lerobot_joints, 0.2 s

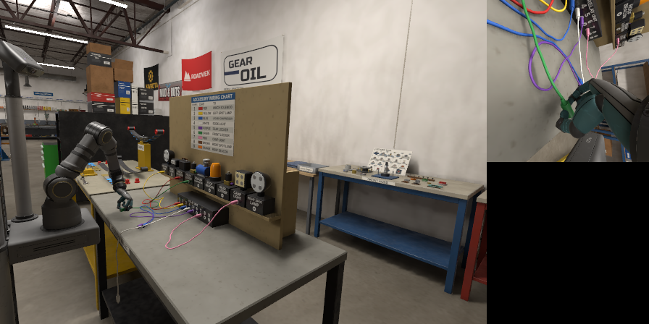R joints -3 30 41 121 -49 79 124, 318 106 917, -37 -19 -91, 53 -85 -4, 5, tips 15 26 90, 16 49 91, 5 38 53. Torso joints 581. Base. Camera -27 -1240 1383, 64 76 -15, 77 -64 4
{"j1.pos": -2.9, "j2.pos": 30.1, "j3.pos": 41.4, "j4.pos": 120.7, "j5.pos": -48.9, "j6.pos": 78.9, "j7.pos": 123.7, "grip.pos": 6, "thumb_x.pos": 14.8, "thumb_y.pos": 26.5, "thumb_z.pos": 89.9, "index_x.pos": 15.6, "index_y.pos": 49.5, "index_z.pos": 90.8, "middle_x.pos": 5.2, "middle_y.pos": 37.9, "middle_z.pos": 53.1, "t1.pos": 581.2, "forward.pos": 0.0, "left.pos": 0.0, "turn_left.pos": 0.0}

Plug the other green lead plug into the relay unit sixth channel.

{"j1.pos": 5.3, "j2.pos": 22.3, "j3.pos": 43.1, "j4.pos": 123.5, "j5.pos": -54.6, "j6.pos": 70.4, "j7.pos": 102.8, "grip.pos": 0, "thumb_x.pos": 15.8, "thumb_y.pos": 31.0, "thumb_z.pos": 88.2, "index_x.pos": 16.4, "index_y.pos": 44.4, "index_z.pos": 88.7, "middle_x.pos": 5.2, "middle_y.pos": 38.0, "middle_z.pos": 52.8, "t1.pos": 581.3, "forward.pos": 0.0, "left.pos": -0.2, "turn_left.pos": 0.0}
